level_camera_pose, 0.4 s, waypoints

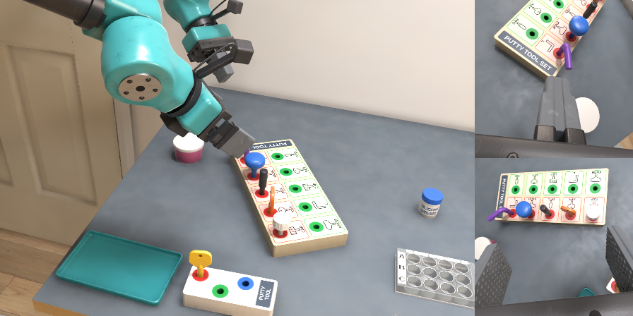R -2 424 660, 57 71 41, 48 12 -87, 94. L -7 505 982, 46 59 -66, -75 -14 -65, 0. Camera 673, 2 59 80, 100 -4 0
R499606415557571541548512413094 L498626495546559434425486435000

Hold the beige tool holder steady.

R532595435547582533557500418094 L531632483544565437418500443000
